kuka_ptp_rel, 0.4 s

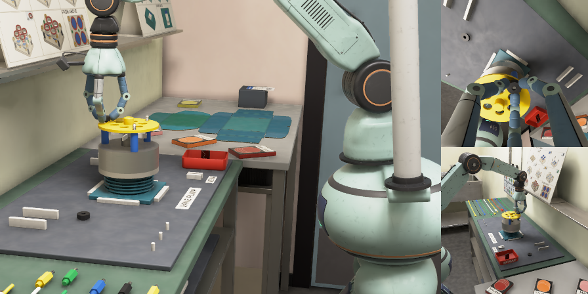R joints -14 32 73 -2 67 100, 563 142 190, 1 0 -100, 9 -100 0, 20, tips 0 -18 146, 16 8 146, -15 10 146. Torso joints 286. Base. Camera 67 1431 465, 17 -95 -24, -98 -18 3

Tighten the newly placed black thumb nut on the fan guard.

PTP_REL {A1 -0.02, A2 0.07, A3 -0.15, A4 -0.06, A5 0.08, A6 -21.47}
GRIP(31.1)
SET_thumb({thumb_x 0.0, thumb_y -13.2, thumb_z 3.2})
SET_index({index_x 13.0, index_y 5.8, index_z 3.8})
SET_middle({middle_x -13.3, middle_y 9.2, middle_z 4.4})
